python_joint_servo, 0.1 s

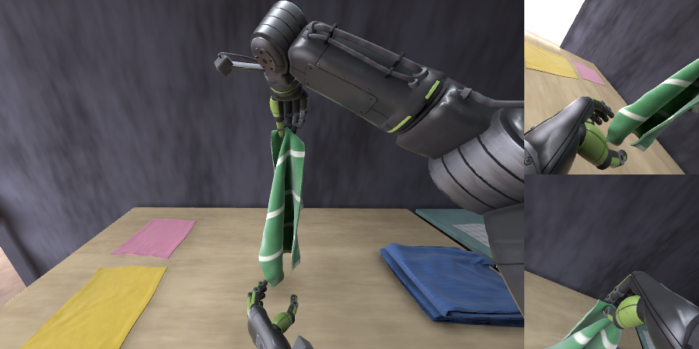R joints 129 9 -83 62 63 -95 61, 582 -55 1357, 37 -10 -92, 89 -24 38, 0, tips 17 38 124, 22 52 126, 4 49 125, -13 47 122, -27 49 109. L joints 17 -2 -67 119 -64 -95 137, 421 -39 979, 88 -41 -22, -42 -91 0, 62, tips 15 -8 124, 21 -86 126, 4 -86 125, -13 -86 121, -26 -85 110. Torso joints 395. Base. Head 0 20. Camera 115 -1 1405, 94 0 -34, 0 -100 0
right.servo_j([2.253, 0.150, -1.443, 1.090, 1.102, -1.661, 1.065])
right.gripper.move(0.000)
right.move_thumb(0.017, 0.038, 0.124)
right.move_index(0.022, 0.052, 0.126)
right.move_middle(0.004, 0.049, 0.125)
right.move_ring(-0.013, 0.047, 0.122)
right.move_little(-0.027, 0.049, 0.109)
left.servo_j([0.290, -0.036, -1.171, 2.070, -1.113, -1.667, 2.387])
left.gripper.move(0.062)
left.move_thumb(0.015, -0.008, 0.124)
left.move_index(0.021, -0.086, 0.126)
left.move_middle(0.004, -0.086, 0.125)
left.move_ring(-0.013, -0.086, 0.121)
left.move_little(-0.026, -0.085, 0.110)
torso.move(0.395)
base.move(0.000, 0.000, 0.000)
head.move(0.000, 0.350)

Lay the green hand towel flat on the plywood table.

right.servo_j([2.253, 0.149, -1.443, 1.089, 1.102, -1.662, 1.065])
right.move_thumb(0.020, 0.072, 0.108)
right.move_index(0.019, 0.030, 0.116)
right.move_middle(0.005, 0.040, 0.121)
right.move_ring(-0.013, 0.048, 0.122)
left.servo_j([0.298, -0.030, -1.165, 2.064, -1.097, -1.643, 2.395])
left.gripper.move(0.054)
left.move_thumb(0.015, -0.013, 0.124)
left.move_index(0.021, -0.082, 0.126)
left.move_middle(0.004, -0.081, 0.125)
left.move_ring(-0.013, -0.081, 0.121)
left.move_little(-0.027, -0.083, 0.109)
